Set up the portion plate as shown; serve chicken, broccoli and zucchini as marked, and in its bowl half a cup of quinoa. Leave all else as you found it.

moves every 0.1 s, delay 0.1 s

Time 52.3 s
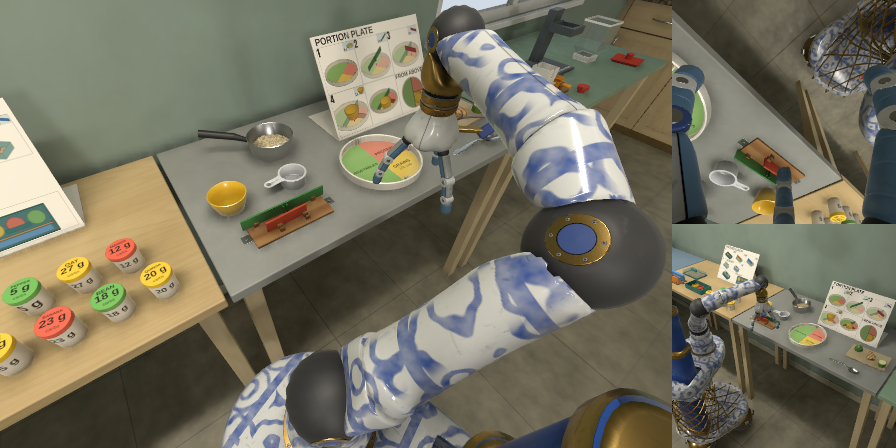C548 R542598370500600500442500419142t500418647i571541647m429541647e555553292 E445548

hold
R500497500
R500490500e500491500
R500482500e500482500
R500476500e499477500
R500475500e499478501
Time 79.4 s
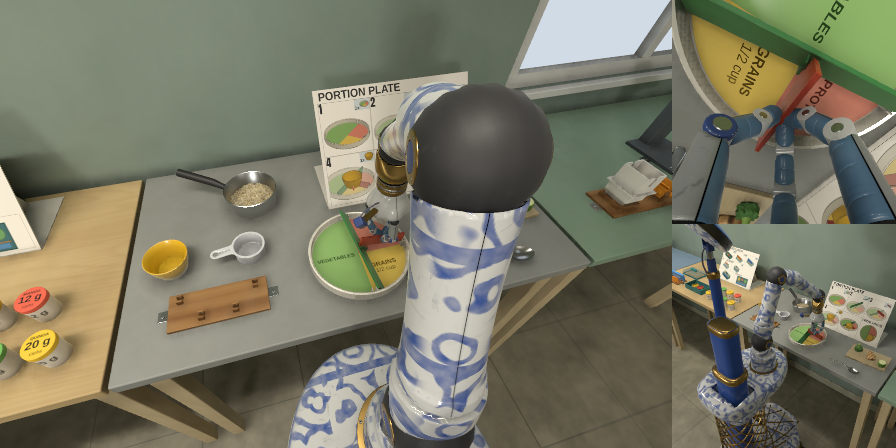C549 R528643365500600500474500596000t500489646i505504645m494504645e526535298 E485549

R500500500
R499497500
hold
hold
hold
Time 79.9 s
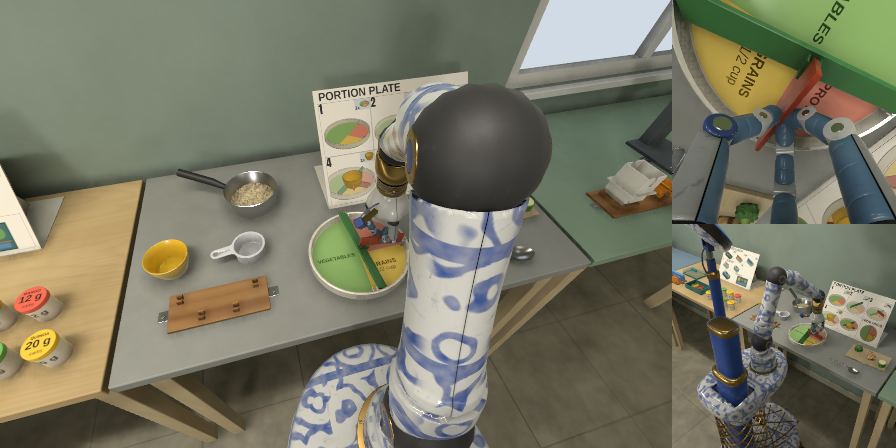C549 R528643365500600500474500596000t500489646i505504645m494504645e526535298 E485549

hold
R499500500
R498495499
R499490499
R500489500
R500490500
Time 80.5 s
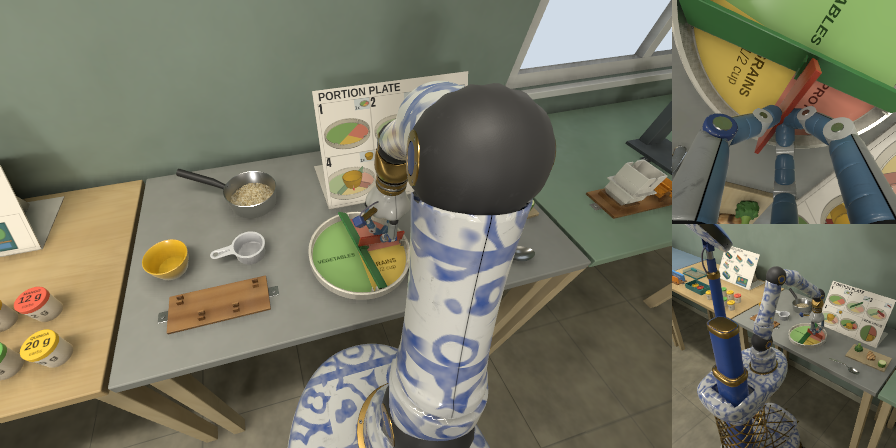C549 R528641365500600500473500596000t500489646i505504645m495504645e526534296 E485549

R500493500
R500497500
hold
hold
hold
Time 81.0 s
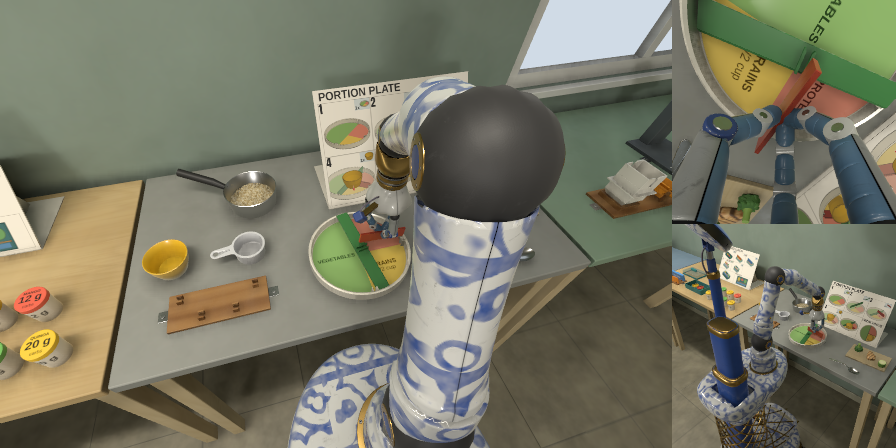C549 R527638365500600500474500596000t500489646i505504645m495504645e526534295 E485549

R500501500501501498500
R500501500502501496500
R499501500501501496500
R500501500501501496500
R500502500501501496500
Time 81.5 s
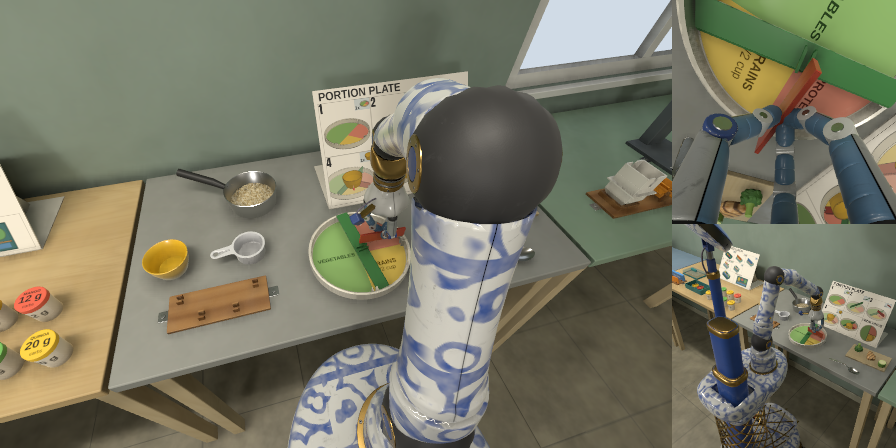C549 R528639365505600502475500597000t500489646i505504645m495504645e525534294 E485549

R500501500502501495500
R500501500502501495500
R500502500501501496500
R499503500
R500504500
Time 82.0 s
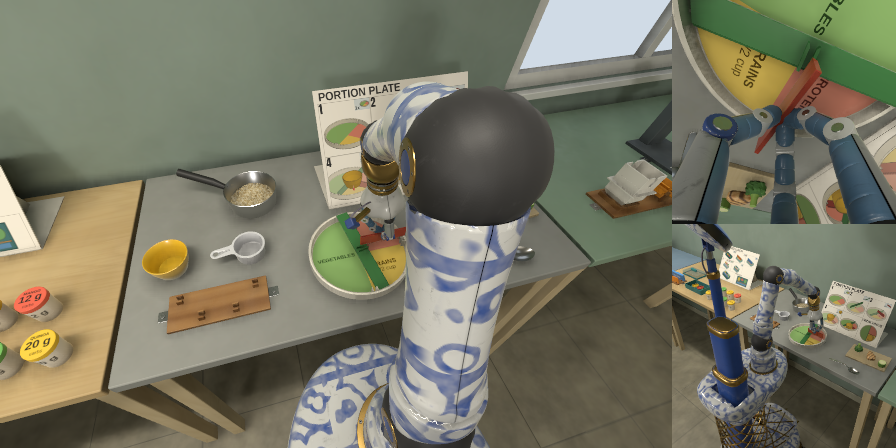C549 R528640365512599504477499597000t500489646i505504645m495504645e524534294 E485549

R500505500
R500506500
R500506500
R500505500
R500505500
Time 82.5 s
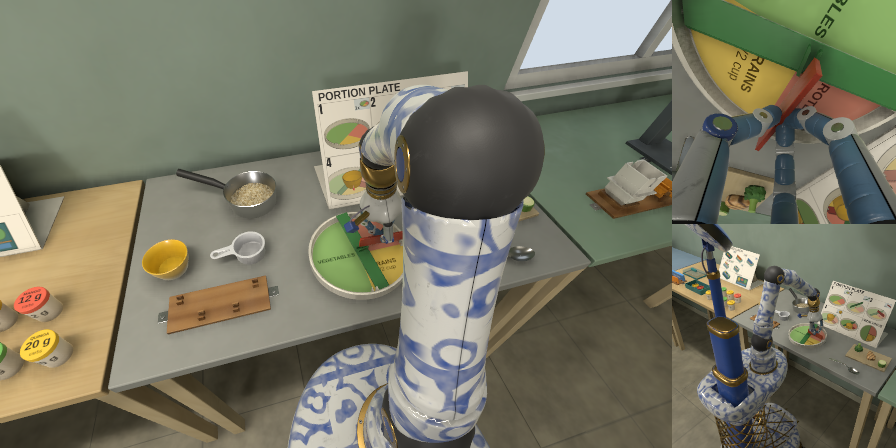C549 R528643365512599504477499597000t500489646i505504645m495504645e524534296 E485549

R500506500
R500506500
R500506500
R500507500
R500507500
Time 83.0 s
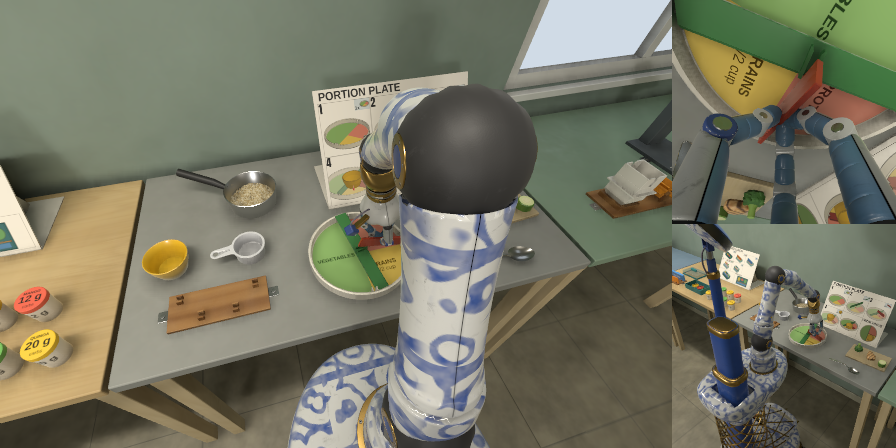C549 R528645365512599504477499597000t500489646i504504645m494504645e523535297 E485549

R500499500
R500499500
hold
hold
hold
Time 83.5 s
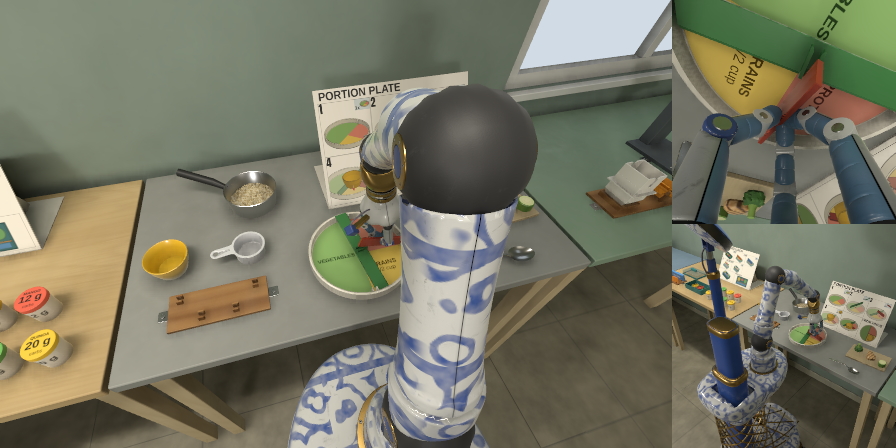C549 R528645365512599504477499597000t500490646i504504645m495505645e523535297 E485549

hold
R500496500
R500492500
R500489500
R500488500
R500488500
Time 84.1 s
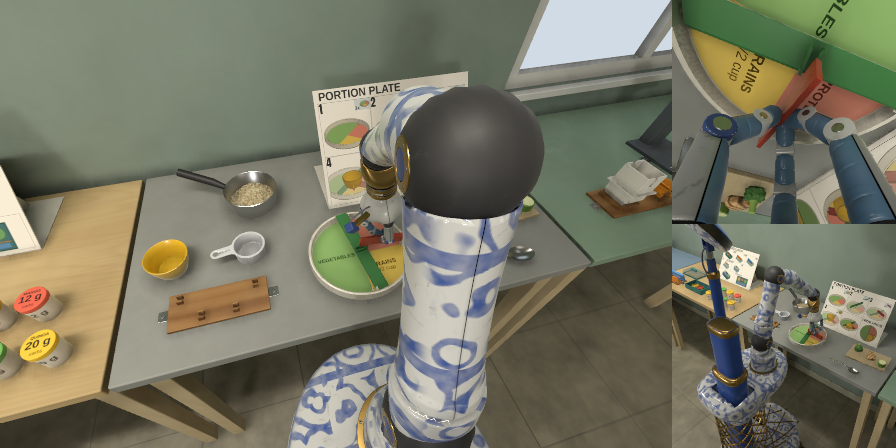C549 R528642365512599504477499597000t500490646i505505645m495505645e524534295 E485549

R500491500
R500495500
R500498500
hold
hold
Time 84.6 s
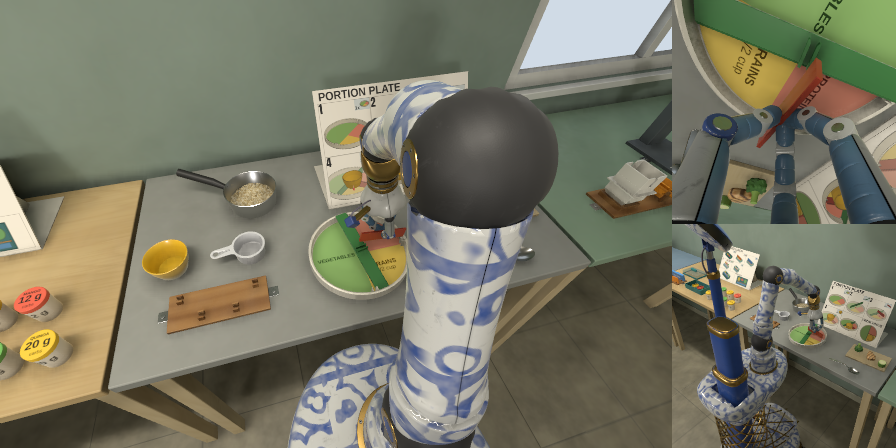C549 R528638365513599504477499597000t500490646i505505645m495505645e525533293 E485549

R500500500500500499500
R499501500500499498500
R498502499501498496500
R498503499501497495500
R498503499501497495500
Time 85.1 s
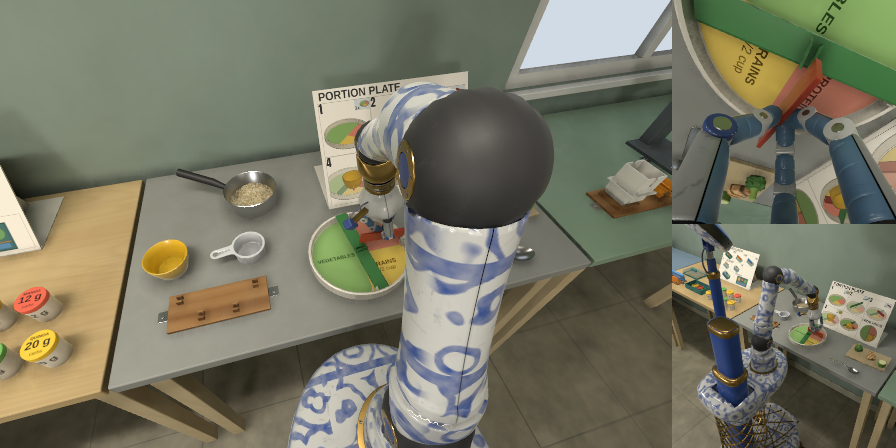C549 R527639365517598505474500597000t500490646i505505645m495505645e524533293 E485549

R498504500
R499505500
R500506500
R501506500
R500505500
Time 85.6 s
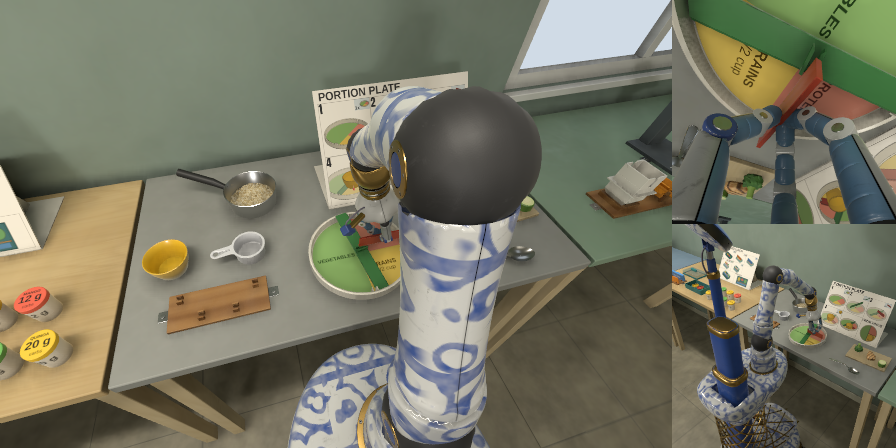C549 R527642365520598506473500596000t500490646i505505645m495505645e523534294 E485549

R500505500
R500505500
R500506500
R500506500
R499507500
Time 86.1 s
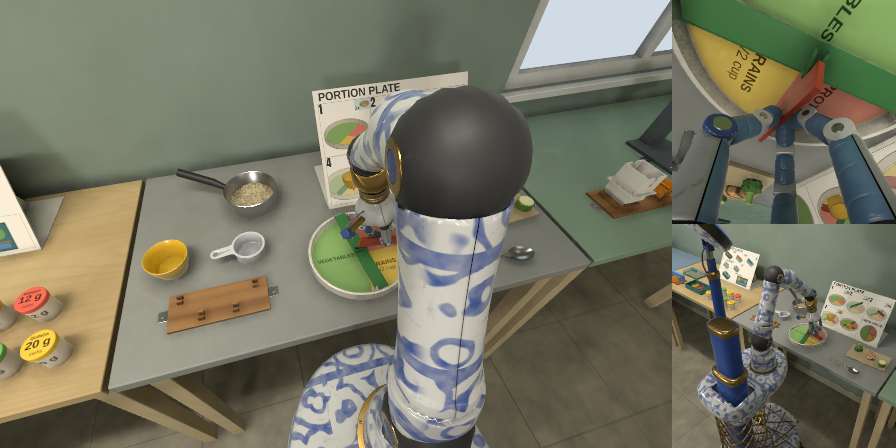C549 R527644365520598505473500596000t500490646i504505645m494505645e522534296 E485549

R499507500
R500506500
R501506500
R500500500
hold
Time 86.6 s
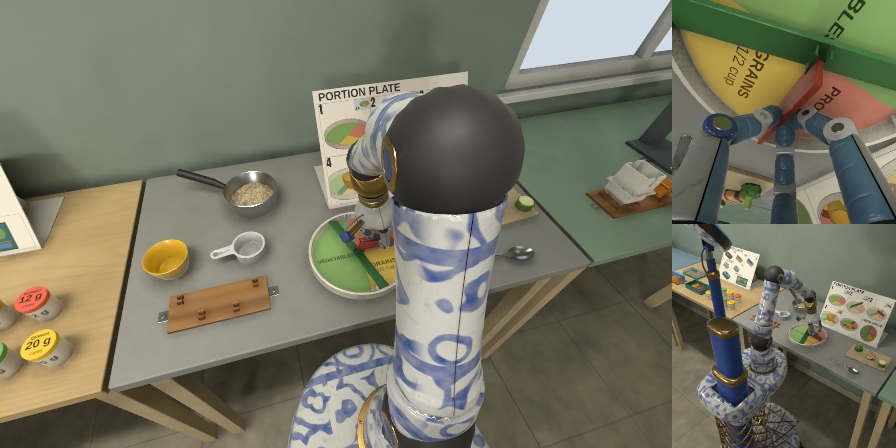C549 R527647365520598506473500596000t500490646i504505645m495505645e522535298 E485549

hold
hold
hold
hold
R501496500
R501492500
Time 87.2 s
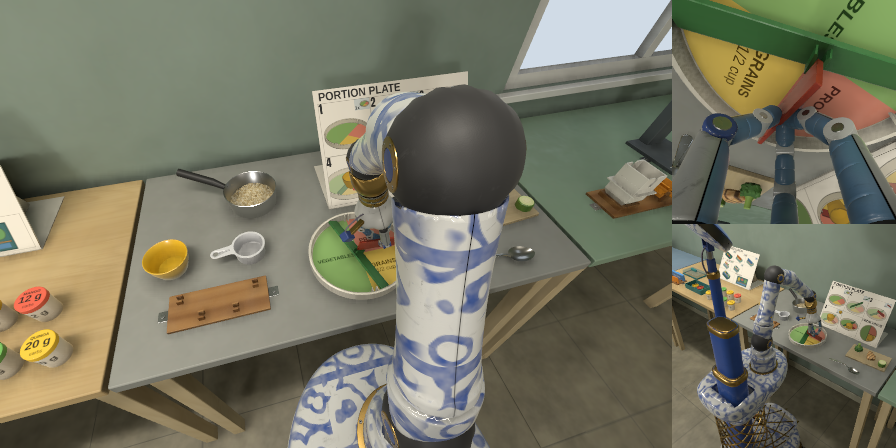C549 R527646365520598506473500596000t500489646i504504645m495505645e522535297 E485549

R501488500
R500487501
R500486501
R500487500
R500491499
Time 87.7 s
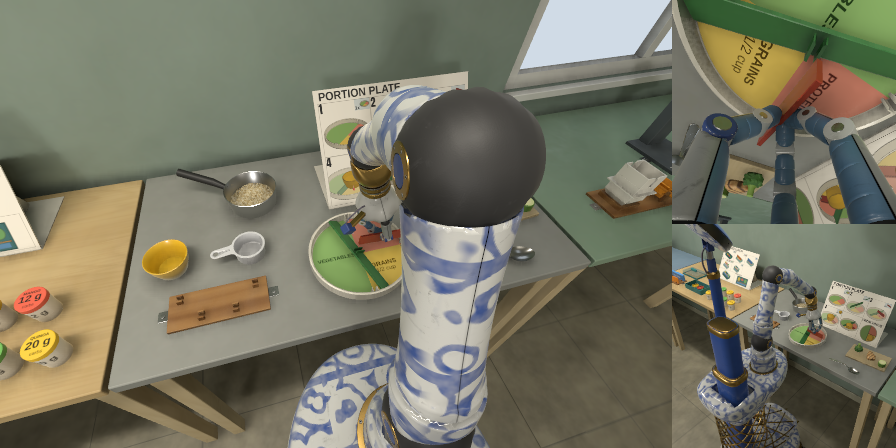C549 R527640365520598506473500596000t500489646i505504645m495504645e523534294 E485549

hold
hold
hold
R496494498500500499500
R490488496
R479491490500500499500
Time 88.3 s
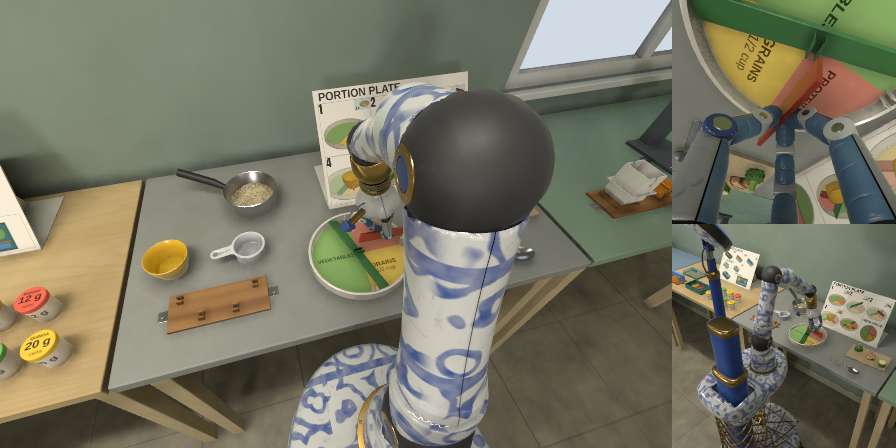C549 R527637365520598506473500596000t500489646i505504645m495504645e523533292 E485549

R468497485500500499500
R458500481500500498500
R452500477
R449500476499500499500
R449500476499501499500
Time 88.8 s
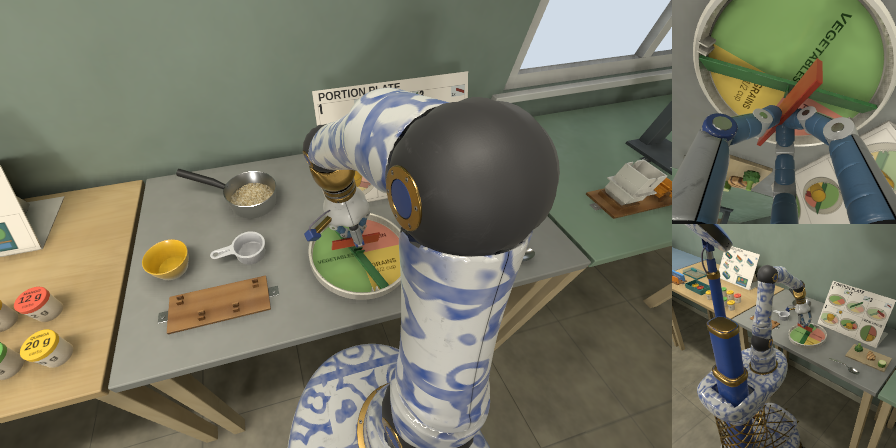C549 R509635356523597506472500596000t500489646i505504645m495504645e521532287 E485549

R448500477500501498500
R449501476
R449501476499500499500
R449500476499500499500
R448500476
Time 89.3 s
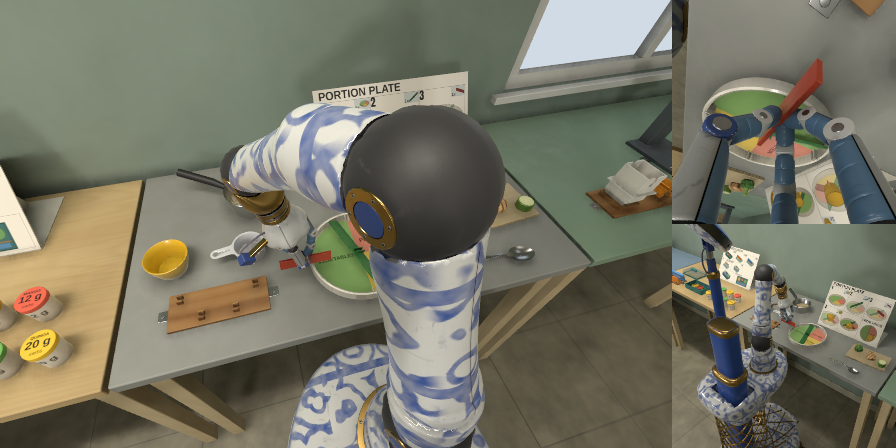C549 R482635344527596506473502596000t500489646i505504645m495504645e513534288 E485549

R448500476500500499500
R449500477
R450501477499500499500
R454501478499500499500
R460502481500500499500
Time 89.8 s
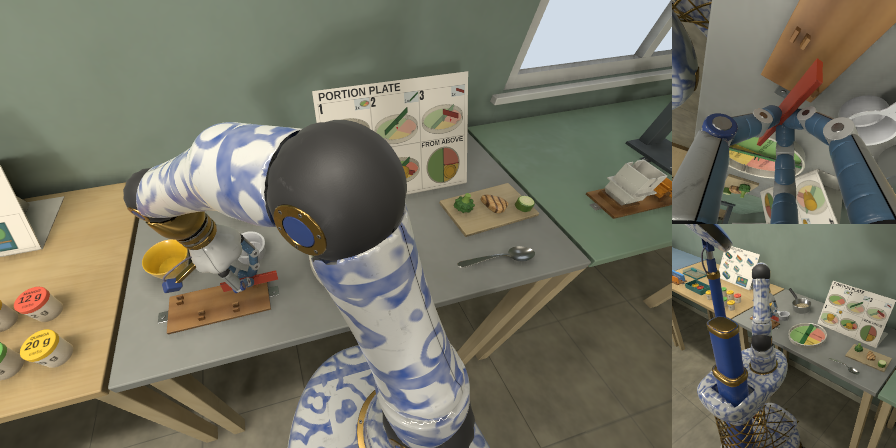C549 R455635331530595505473503596000t500489646i505504645m495504645e500538291 E485549

R469507485500500499500
R477513489
R487517494500500500500
R495516498
R500510500
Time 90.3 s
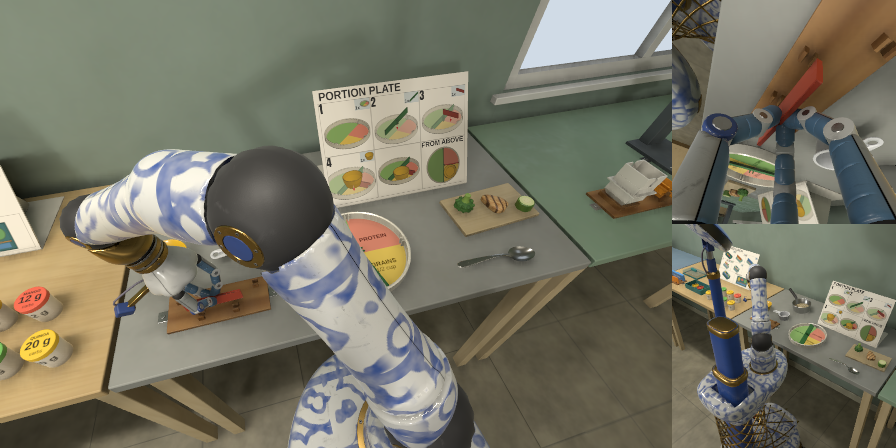C549 R440640323532595505474504596000t500489646i505504645m495504645e488545293 E485549

hold
R500500500
hold
hold
R500502500
R500504500
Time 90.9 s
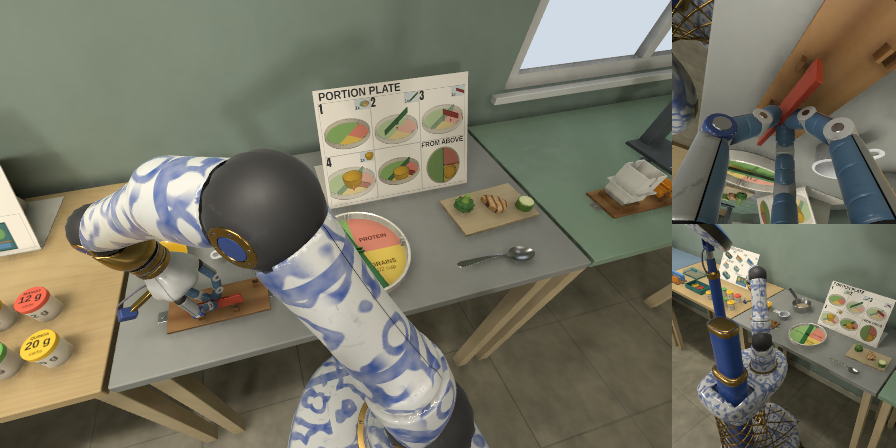C549 R439643323532595505474504596000t500489646i505504645m495504645e487545294 E485549

R500506501
R500506500
R500505500
R500505500
R501505500
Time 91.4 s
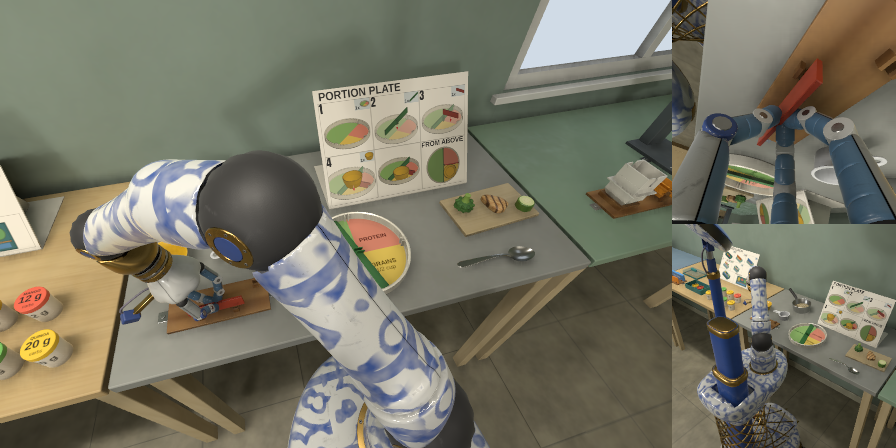C549 R439646323532595505474504596000t500489646i505504645m495504645e486546294 E485549

R500505500
R500505500
R500505500
hold
R500500500
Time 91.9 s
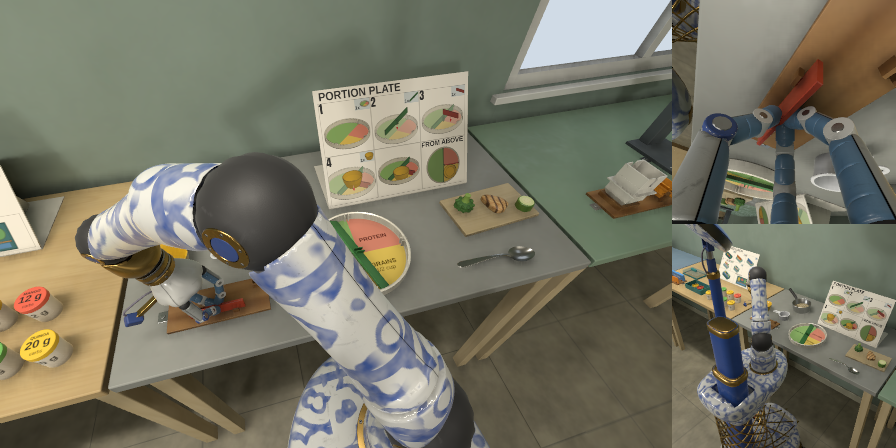C549 R439648323532595505474504596000t500489646i504504645m495504645e485547295 E485549

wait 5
Rt500516492i482488487m518489487
R501501500t500506497i494496496m506496496
Rt500499500i501500500m499500500
R500499500i501500500m499501500
R500490500500499500500t500499500i501500500m499500500
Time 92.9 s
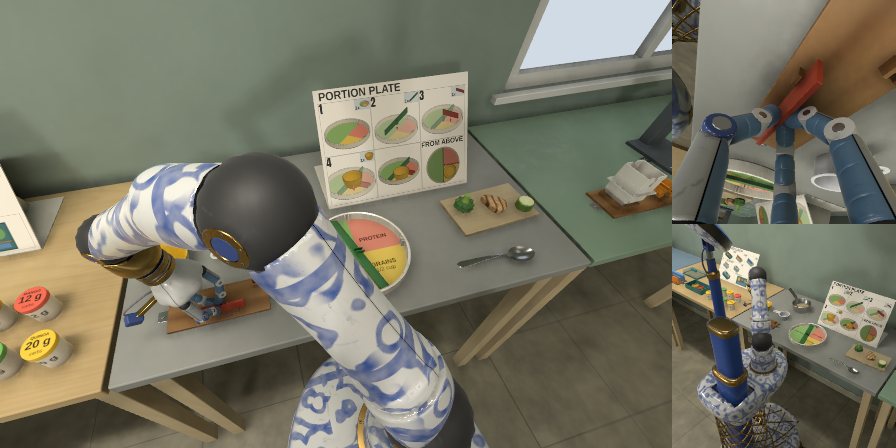C549 R439648323532595505474504596002t500488646i505505646m494505646e485547295 E485549

R501480500500498500500t500498499i501501499m499501499
R505475502499492501500t500495499i506503499m495503499
R510476506498485502500t500488499i512506500m489505500
R520482511498480502500t500484500i517508501m484508501
R528490516497477502500t500487501i515507502m485507502
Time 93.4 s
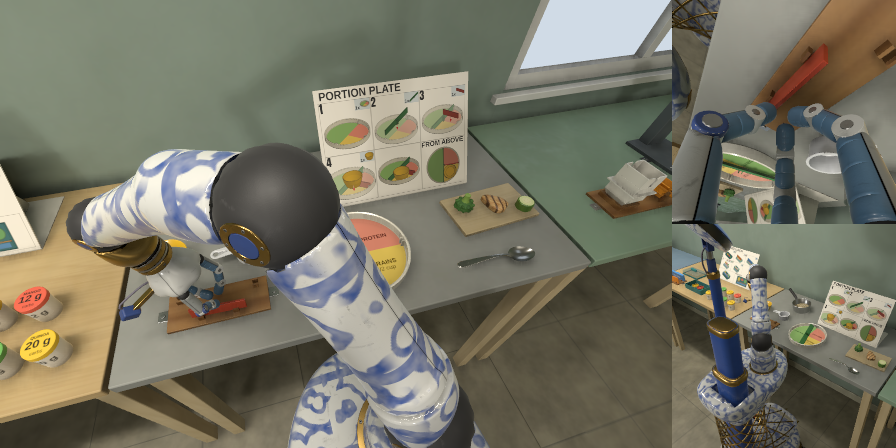C549 R441639325529595507462504593016t500481646i511508645m488508645e491543293 E485549

R534496520496475502500t500494501i510505501
R538498522495474502500i505502500
R539499522495474501500
R539499522496474501500
R539500522496474502500
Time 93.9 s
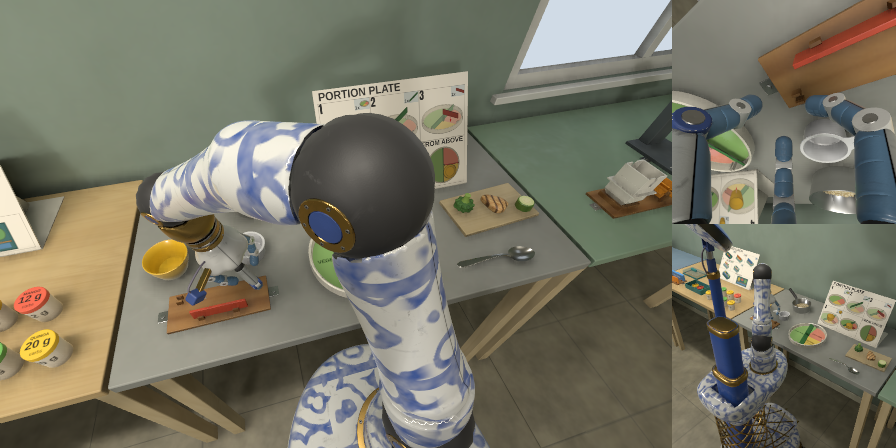C549 R459636335520597511425508566045t500469647i526515646m474515647e507536290 E485549

R539499522495474502500
R539499523495474501500
R539499523496473501500
R539500523496473501500
R539500523496474502500
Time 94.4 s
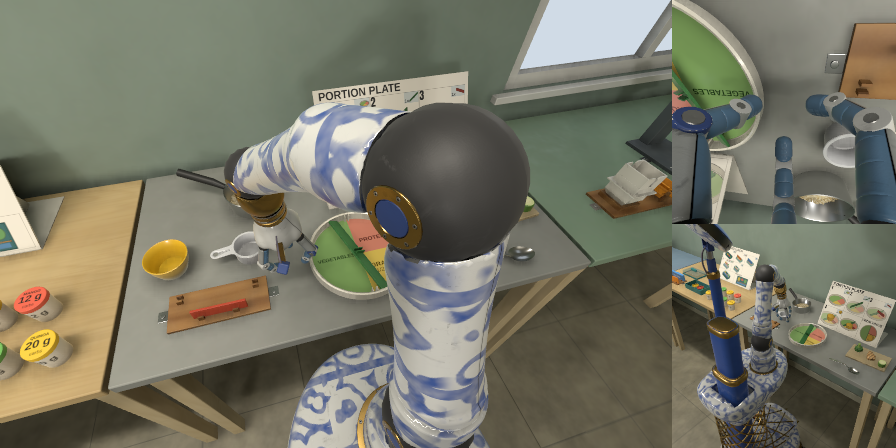C549 R479636347510599510403508523045t500469647i527515646m473515647e518532287 E485549

R538500523496474502500
R539499522496474501500
R537499521496474501500
R534500520496476501500
R528503517496480501500
